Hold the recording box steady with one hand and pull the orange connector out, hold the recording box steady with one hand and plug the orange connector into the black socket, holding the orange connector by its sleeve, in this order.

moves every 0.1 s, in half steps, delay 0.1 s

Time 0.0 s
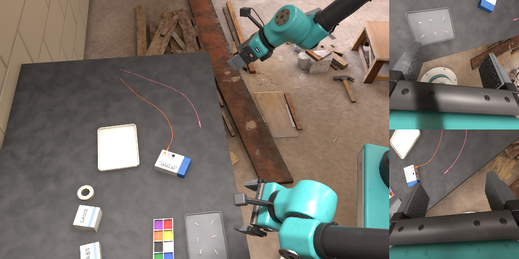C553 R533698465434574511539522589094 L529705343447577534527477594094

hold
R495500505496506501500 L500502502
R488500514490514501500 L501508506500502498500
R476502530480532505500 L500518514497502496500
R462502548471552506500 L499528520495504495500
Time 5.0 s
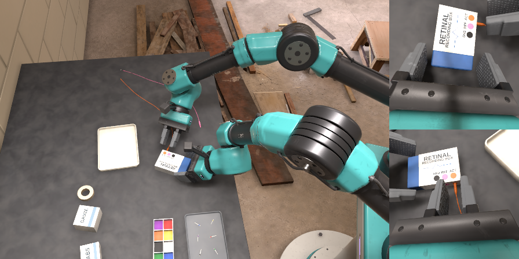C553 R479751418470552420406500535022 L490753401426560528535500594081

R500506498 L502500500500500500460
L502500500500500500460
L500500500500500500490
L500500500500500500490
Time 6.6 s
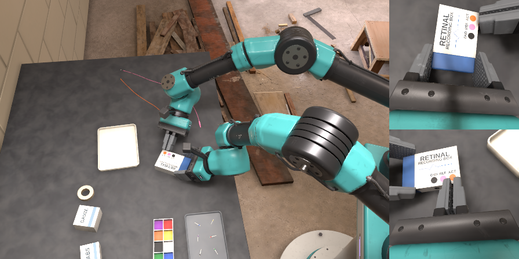C553 R478753416470552420406500535003 L490753401425560528535500594064

hold
R501500506
R503500510
R504500514
R506500515
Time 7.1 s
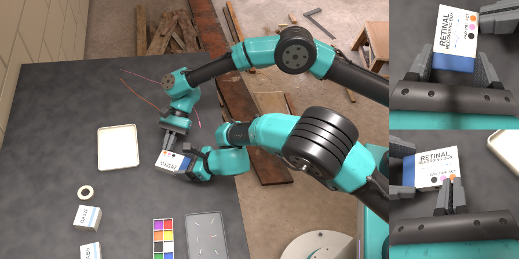C553 R478753417470552420406500535003 L490753402426560529536500593064

R508500517
R510500511
R516500502
R522500497
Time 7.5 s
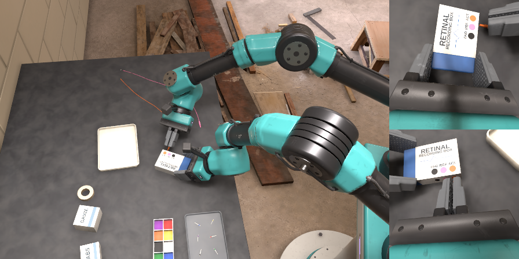C553 R480753420470552420406500535003 L490753402426560528535500594064

R525500493
R525500491
R517500490
R509500493
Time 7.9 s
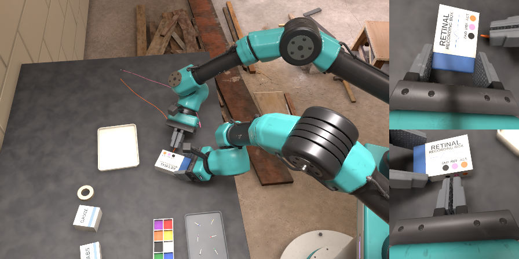C553 R485753419470552420407500535003 L490753401425560528535500594064

R506500497
hold
R500500500
hold
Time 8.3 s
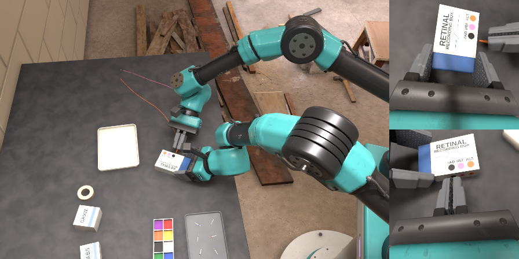C553 R487753418470552420406500535003 L490753401425560528535500594064

hold
R497500496
R497500492
R496500488
R496500488
R497500490
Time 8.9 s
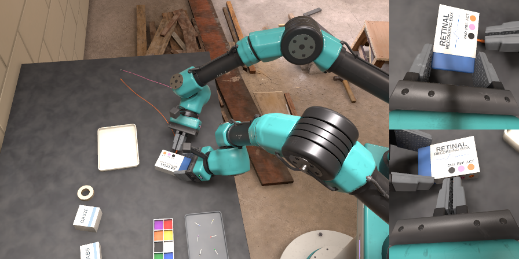C553 R486753416470552420406500535003 L490753401425560528535500594064

R497500492 L500500502
R497500490
R497500490 L503500504500502500500
R496500488 L503500506
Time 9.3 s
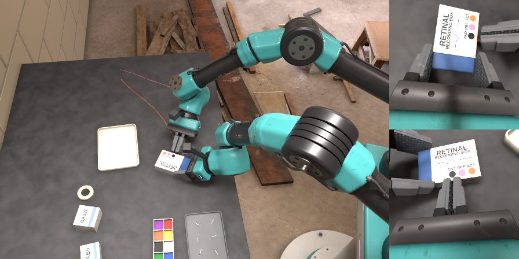C553 R486753415470552420406500535003 L489753401425560528534500594064

R496500488 L503500508500504500500
R496500486
R496500486 L503500508
R496500488
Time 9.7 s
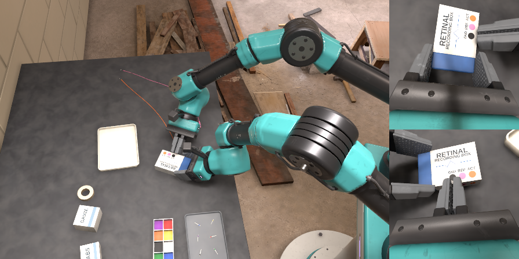C553 R485753414470553421406500535003 L490753401425560527534500594064

R497500490
R499500494 L503500508
R500500498 L503500506
R500500500 L503500504
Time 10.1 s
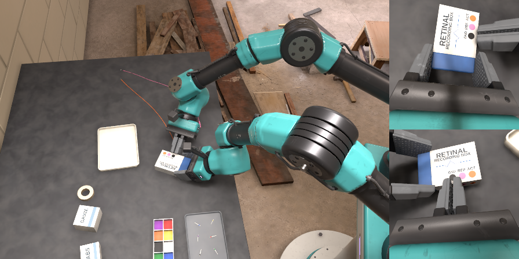C553 R485753414470553421406500535003 L490753401425560527534500594064

R500500500 L500500500500502498500
R500500500
hold
hold
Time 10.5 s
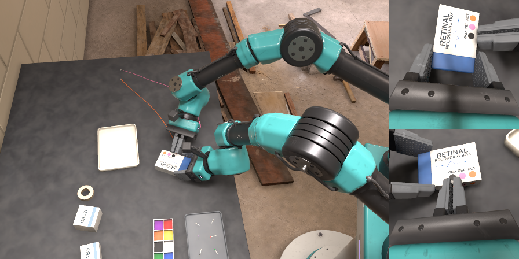C553 R485753414470552420406500535003 L490753401426561528535500594064

R500500502500500500512
hold
R500500500
hold
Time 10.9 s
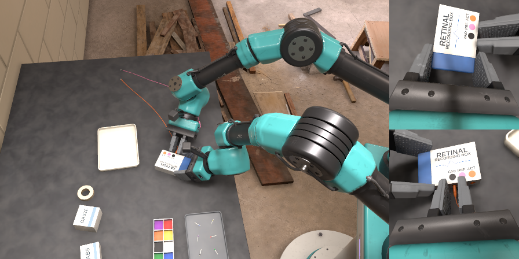C553 R485753414470552420406500535015 L490753401426561528535500594064

L500500500500500500512
hold
hold
hold
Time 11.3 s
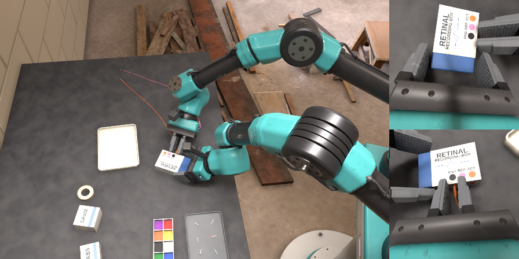C553 R485753414470552420406500535015 L490753402426561528535500594076

R500498502 L502498500
R503490506 L506492497
R504480512 L513482494
R505464522 L525470491
R509452533 L535458487
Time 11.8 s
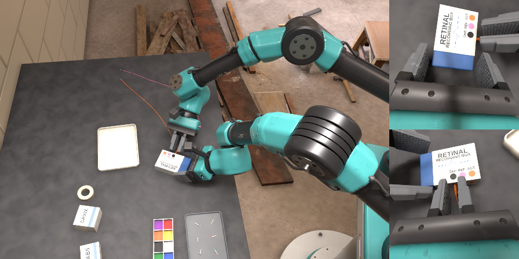C553 R486751415470552420406500535015 L491751401426561528535500594076

R510444543 L542450484
R510444547500500500535 L542448484500500500517
R508450545 L538452485
R507460537 L533460488
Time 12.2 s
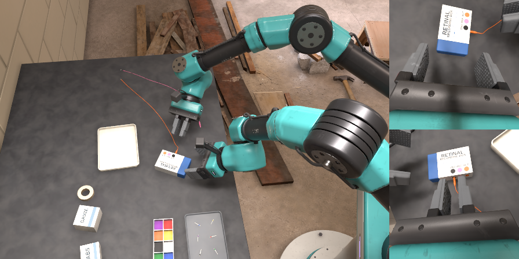C553 R488740424470552420406500535020 L500741398425561528535500594080

R503474526 L521474493
R502486514 L512484496
R501494506
hold
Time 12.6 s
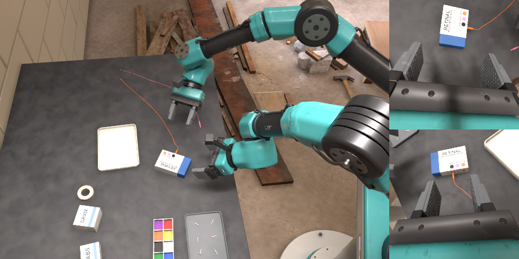C553 R489734430470552420406500535050 L505735396425561528535500594093

hold
hold
hold
hold
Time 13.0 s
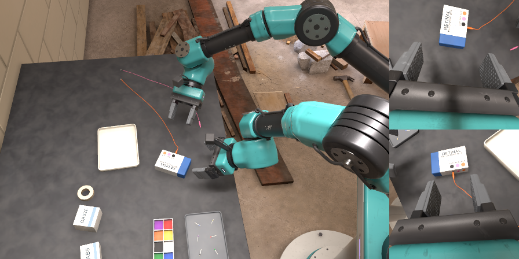C553 R489733430470552420406500535050 L505734396425561528535500594093

hold
hold
hold
hold
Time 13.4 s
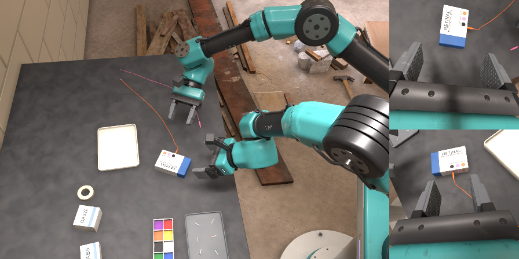C553 R489733430470552420406500535050 L505734396426561528535500594093

done
